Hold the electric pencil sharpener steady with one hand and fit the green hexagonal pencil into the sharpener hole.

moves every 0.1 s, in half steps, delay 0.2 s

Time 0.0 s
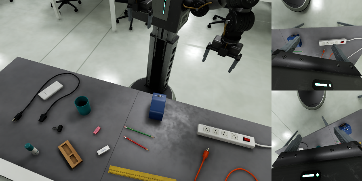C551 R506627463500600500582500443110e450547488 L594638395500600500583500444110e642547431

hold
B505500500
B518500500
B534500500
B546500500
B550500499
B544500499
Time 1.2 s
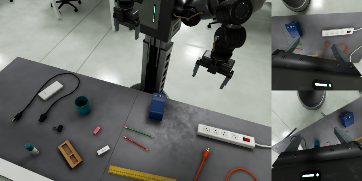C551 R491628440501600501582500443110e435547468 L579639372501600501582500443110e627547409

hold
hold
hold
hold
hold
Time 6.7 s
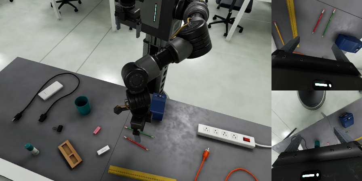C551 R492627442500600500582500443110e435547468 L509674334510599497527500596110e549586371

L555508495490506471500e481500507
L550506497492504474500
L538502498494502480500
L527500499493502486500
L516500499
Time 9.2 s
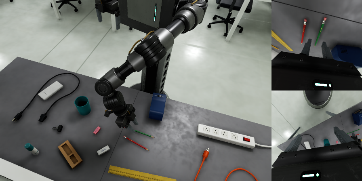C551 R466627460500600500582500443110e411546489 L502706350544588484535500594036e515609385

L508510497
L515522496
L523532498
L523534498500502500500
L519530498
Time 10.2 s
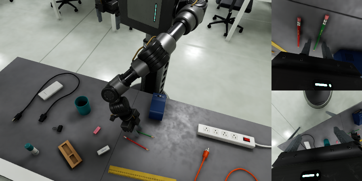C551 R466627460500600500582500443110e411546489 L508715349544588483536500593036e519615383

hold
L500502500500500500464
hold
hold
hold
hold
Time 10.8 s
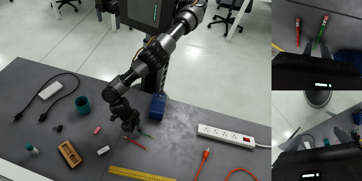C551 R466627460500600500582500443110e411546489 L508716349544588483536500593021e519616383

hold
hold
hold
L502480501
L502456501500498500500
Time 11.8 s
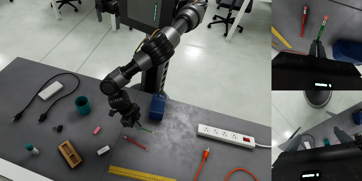C551 R466627460500600500581500442110e411546489 L508700349544588484533501594007e522605381

R456530468500562500500e489504508 L475442543501434498500e457468535
R448532464500572500500e483514503 L469468552501424498500e452490537
R446534463500574500500e478526496 L466484553500422500500e462510528
R448534464499574502500 L466494553500424500500e477516516
R449534463499574502500e484520497 L466496553500422500500e491512505
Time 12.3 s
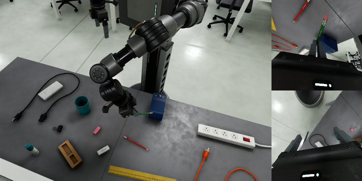C551 R456634453500600501543501410110e407549489 L502682359546588508483500599007e516593386

R452534462497576501500e489512499 L465496550502422501500e508498493
R451534463497576501500e486518496 L465496550502424501500e530488479
R448532464500574500500e482528491 L463494551500422500500e552484465
R447532462500574500500 L461494550499422502500e572488452
R447534462499574502500 L460494547501422503500e586502446
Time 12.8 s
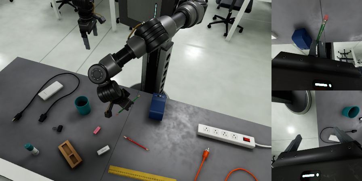C551 R443643444500600500482500402110e403555488 L494682371533588534428500570007e515594387

R449536463499576502500 L458494546501420503500e593518444
R451534463499574502500 L459494545501422503500e592526451
R449534463499576502500 L457492544499422502500e593534453
R448534464499574502500e495526487 L456492541499422502500e586542463
R448534464497574501500e500518487 L456492541501420503500e575546472
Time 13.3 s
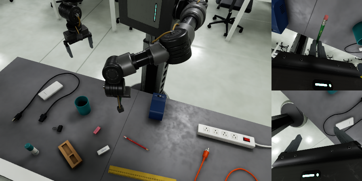C551 R428652433500600501419500441110e399564484 L482680385500588547400501499007e536595374

R449534463497574501500e499522484 L459494540501420503500
R447532462500574500500 L460492538499422502500
R446534463500574500500 L460494538499422502500
R446534463499576502500 L460494538501420503500
R446536463499576502500 L460494537501420503500
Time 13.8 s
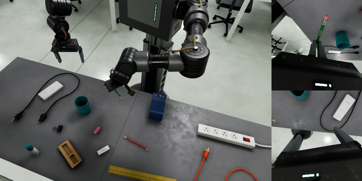C551 R416660424500600501400500498110e398571480 L473679394472589537420501440007e553606368

R449534463499576502500 L463492536502422501500e465506508
R449534463499574502500 L465494536500424500500e445492514
R449534463497574501500 L466494535500422500500
R450532465497570501500 L468494534500426500500
R455530470500564500500 L472496531500432500500e403462540
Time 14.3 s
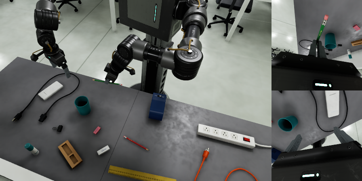C551 R401670413500600501426500568110e399583473 L462677404454588507486500401007e548610369

R466522475500550500500 L479494525500446500500e414450541
R480514482499534502500 L488496516500462500500e440460533
R491506491499516502500 L497498507500480500500e469482519
L501500503e490494506
R501498498
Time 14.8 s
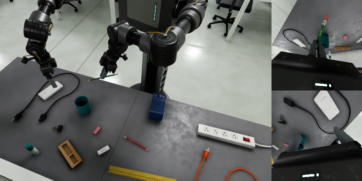C551 R392676407501600500463500593110e403592466 L456676410455588485532500405007e527601378

hold
hold
B500500507
B500500518
B500500532
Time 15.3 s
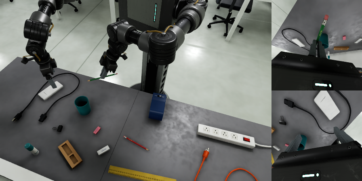C551 R391677406500600500465500594110e403593465 L456676411456588483535500406007e526601379

R506498496 L504500495 B500500544
B500500556
R504498495 L505500498 B500500565
B500500572
R502500501 B500500576
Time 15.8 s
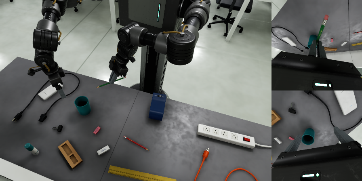C551 R409677387500600500451500587110e410593450 L472676400459588477548500412007e542601379

R502500501 L502498501500498500500 B500500579
B500500579
B500500575
B500500571
B500500564
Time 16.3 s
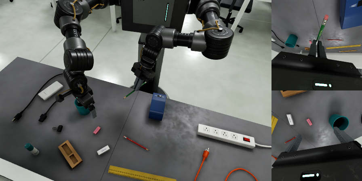C551 R448677358500600500429500570110e432593419 L505676389467588467571500430007e578601387

B500500554
R496500503 L497500501 B500500543
R495500502 B500500531
B500500517
R496500500 L496500500 B497500509
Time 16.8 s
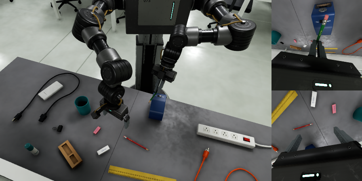C551 R481677345500600500416500554110e455593400 L531676386474588461584500445007e604601401

R495500502 L496500500500502500500 B487500515
R498498504 B473499531
B459498549
R512488512 L509492513 B448497561
R509490513 B442497566
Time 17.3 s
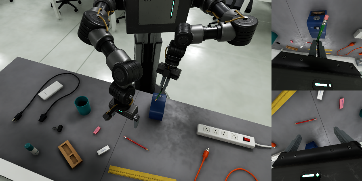C551 R489678346500600501413500549110e462593400 L536677390477589460587500450007e611601412

B442497567
L495498502500498500500 B448497561
B457498551
L496506489 B470499534
R499506493 B485499516
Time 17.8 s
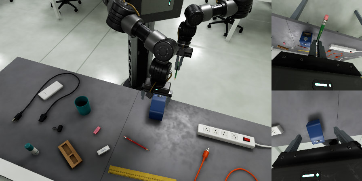C551 R528676374500600500403500526110e486593415 L562675428488588454597500474007e628601461

R495504496 L498504495
hold
hold
hold
hold
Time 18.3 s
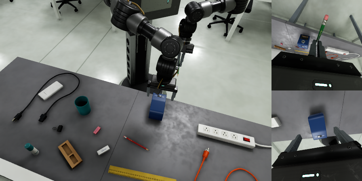C551 R533677378500600500402500522110e490593420 L565676434490588454598500478007e630601475

R503496504
L500498500
L499500497
hold
hold
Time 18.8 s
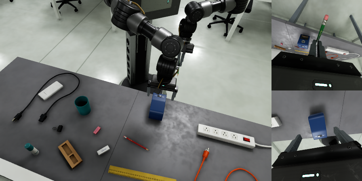C551 R533677378500600500402500522110e490593420 L565676434490588454598500478007e630601475

R501512507 L495510497
R501528512 L490522493
R500546513 L482536487
R500552513500502500500 L479540483
R499546515 L480536486500502500500
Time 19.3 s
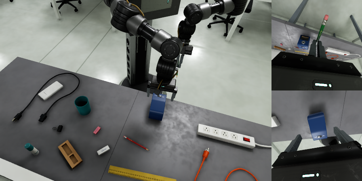C551 R533681380500600500402500522110e490594420 L564679433490588454598500478007e629603474

R499530511 L487524494
R501514507 L494512499
hold
L500500500
hold
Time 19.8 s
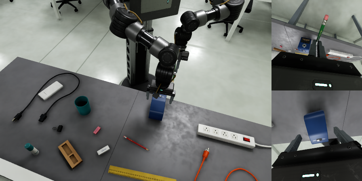C551 R533689382500600500403500523110e488600419 L560686431489588454597500477007e625609473

R500502500
R500516500 L495510496
R499532502 L490522493
R499544502 L483534490
R499550502 L480538486
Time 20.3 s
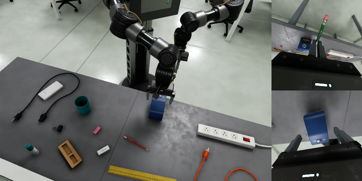C551 R533691382500600500403500523110e488601419 L559688430489588454597500477007e625610472

R501546503 L482534487
R501536503 L488524492
R501518503 L495512497
hold
R500500500
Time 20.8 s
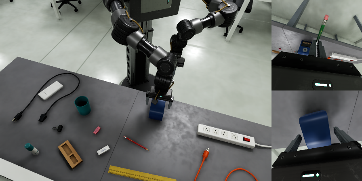C551 R533702382500600500403500523110e490608419 L555695427489588455597500477007e621617471

R498500499500500500460
R500500500500500500460
R500500500500500500460
R500498500500500500460
R499498502500500500460
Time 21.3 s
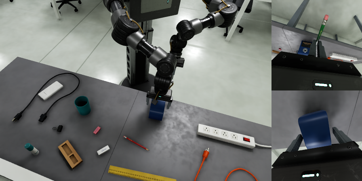C551 R533703383500600500403500523103e490609419 L555696427489588454597500477007e620617471

R502500501500500500460
R502498501500500500490
R502498501500500500490
R500498500500500500490
hold
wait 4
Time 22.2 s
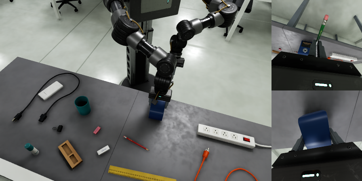C551 R533703383500600500403500523076e490609419 L555696427489588454597500477007e620617471

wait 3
L484506497
L466510493e468506489
L453514491e456506486
L450514489e453508487
L457512484e459508489
L470508479
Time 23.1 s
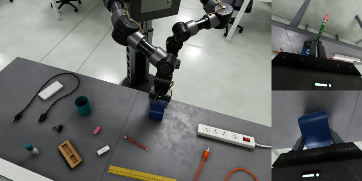C551 R533703383500600500403500523076e490609419 L548698426489588455597500477007e615618469

L483504474
L490500475
L494498480
L495498482
L496500485
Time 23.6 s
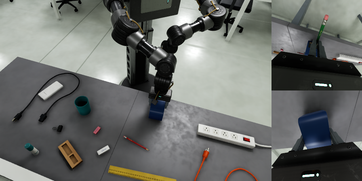C551 R533703383500600500403500523076e490609419 L542700420489588455597500477007e606620468

L496500485
L496500485
L496498485
L498498486
L498498486
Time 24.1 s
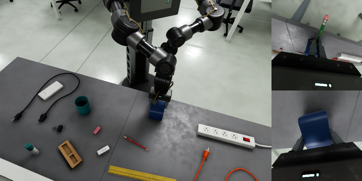C551 R533703383500600500403500523076e490609419 L541700416489588455597500477007e604620467

L496500485
L496500485
L496500485
L496498485
R501496503
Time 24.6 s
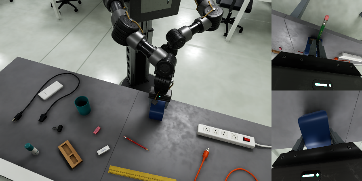C551 R533703383500600500403500523076e490609419 L540700411489588455597500477007e602620467

hold
hold
R503498508 L500498496497500501540
L500498496497500501540
L501500498498500499540
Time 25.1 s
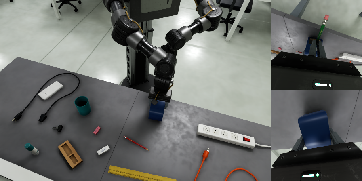C551 R533703382500600499403500523076e490609419 L540700410489589455597500477007e600620467

hold
hold
hold
R500496500500500500534 L500490504
L503478512
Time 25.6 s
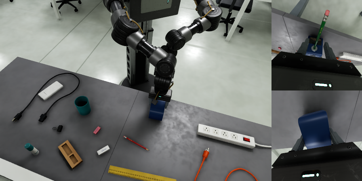C551 R533703383500600500403500523076e489609419 L540700410489588455597500477051e600620467

L504464520
L508454526e521464499
L509446533e525458499
L510438545e524454500
R499490502 L511436552500500500500
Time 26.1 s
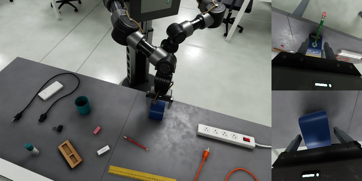C551 R533702383500600500403500523110e489609419 L541693414489588454597500477051e603616467

R499470502 L512436554e521450503
R500440500 L512446545e515440505
R501414498 L509462533e505442504
R501398498 L504478520
R500398500e496420509 L502492510
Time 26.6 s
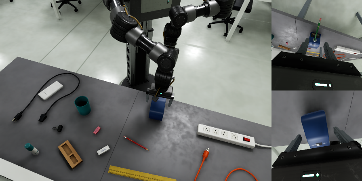C551 R533694383500600500403500523110e488605418 L544676426489588454597500477051e609603467

R500412500e501424512
R502436501
R502464501
R501484498
L498500499
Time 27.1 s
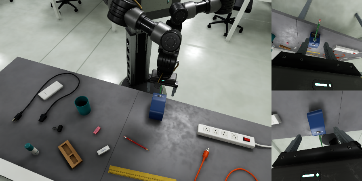C551 R533673382500600500403500523110e487588420 L544675428489588454597500477051e609598468

hold
hold
hold
R499500502
R499502502 L499498502
hold
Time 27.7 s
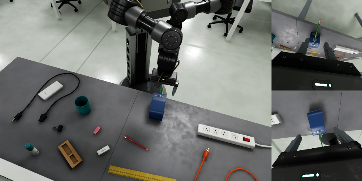C551 R533671382500600500403500523110e487586421 L544675428489588454597500477051e609598468

hold
hold
hold
hold
hold
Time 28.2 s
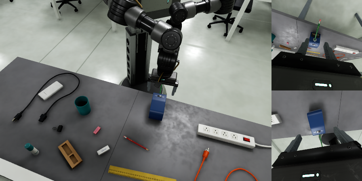C551 R533671382500600500403500523110e487587420 L544674428489588454597500477051e609598468

hold
hold
hold
hold
hold
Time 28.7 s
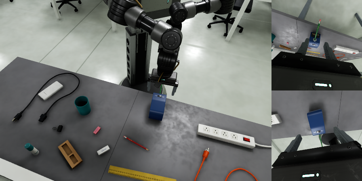C551 R533671382500600500403500523110e487587420 L544674428489588454597500477051e609598468

done
